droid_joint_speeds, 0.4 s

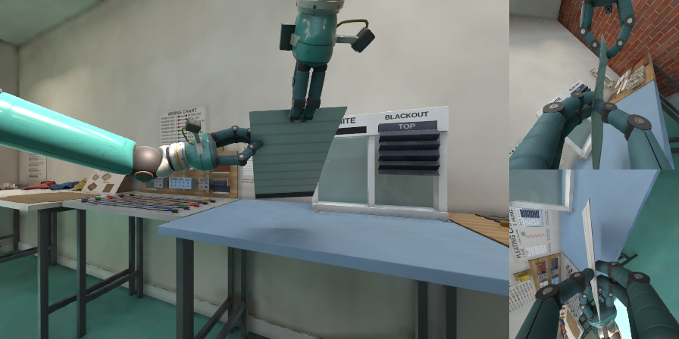R joints 151 64 -96 119 -102 76 91, 546 -81 1091, 72 2 -70, -70 1 -72, 0, tips 0 -8 144, 12 8 146, -12 9 146. L joints 105 60 -89 81 39 49 91, 611 -3 1043, 11 -97 20, -59 -23 -77, 0, tips 0 7 144, 12 -4 146, -12 -5 146. Torso joints 387. Base. Head 0 0. Camera 186 0 984, 100 0 0, 0 -100 0

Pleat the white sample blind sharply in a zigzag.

[0.00, 0.00, 0.00, 0.00, 0.00, 0.00, 0.00, 0.76, 0.000, -0.036, 0.003, 0.000, 0.036, 0.000, 0.000, 0.031, 0.002, 0.00, 0.00, 0.00, 0.00, 0.00, 0.00, 0.00, 1.00, 0.000, 0.001, 0.002, 0.000, 0.003, -0.001, 0.000, 0.000, 0.000, 0.000, 0.000, 0.000, 0.000, 0.00, 0.00]
